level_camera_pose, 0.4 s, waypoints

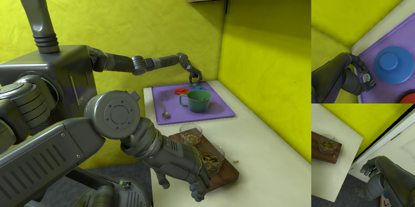R 26 333 232, -1 100 0, 100 1 2, 40, tips 15 19 124, 21 75 125, 5 74 125, -12 74 122, -27 77 109. L 250 514 1161, -2 99 12, -98 1 -20, 32, tips 15 -23 124, 23 -70 125, 6 -70 125, -10 -40 66, -21 -39 60. Base. Camera 541, -4 50 87, 100 8 0
R506583308499600500600501502040t500500500i500500500m500500500r500500500l500500500 L562628540498599512402501480032t500500500i500500500m500500500r500500500l500500500 B500500500

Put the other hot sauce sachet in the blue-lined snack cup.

R506583308500600500600500502040t500499500 L562631540r500499499l500500499
